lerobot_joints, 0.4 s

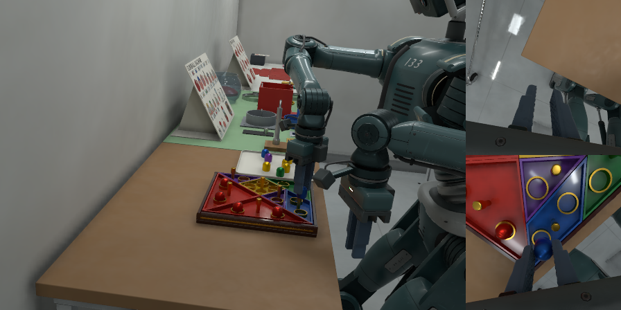R joints 94 2 -104 104 -89 76 -44, 323 66 91, 0 -1 -100, -57 -82 1, 24. L joints 105 108 -109 138 -96 90 -136, 244 395 121, 0 0 -100, 24 -97 0, 20. Torso joints 381. Base. Camera 401 1148 517, 8 -94 -32, -99 -11 8
{"right_j1.pos": 94.2, "right_j2.pos": 2.1, "right_j3.pos": -104.1, "right_j4.pos": 103.8, "right_j5.pos": -89.1, "right_j6.pos": 76.0, "right_j7.pos": -44.1, "right_grip.pos": 22, "left_j1.pos": 104.9, "left_j2.pos": 108.1, "left_j3.pos": -108.7, "left_j4.pos": 137.6, "left_j5.pos": -96.1, "left_j6.pos": 90.5, "left_j7.pos": -136.0, "left_grip.pos": 18, "t1.pos": 381.1, "forward.pos": 0.0, "left.pos": 0.0, "turn_left.pos": 0.0}

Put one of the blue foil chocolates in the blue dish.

{"right_j1.pos": 90.9, "right_j2.pos": 0.1, "right_j3.pos": -107.0, "right_j4.pos": 101.7, "right_j5.pos": -92.6, "right_j6.pos": 73.4, "right_j7.pos": -43.4, "right_grip.pos": 20, "left_j1.pos": 104.9, "left_j2.pos": 108.1, "left_j3.pos": -108.7, "left_j4.pos": 137.6, "left_j5.pos": -96.1, "left_j6.pos": 90.5, "left_j7.pos": -136.0, "left_grip.pos": 18, "t1.pos": 381.1, "forward.pos": 0.1, "left.pos": 0.0, "turn_left.pos": 0.0}
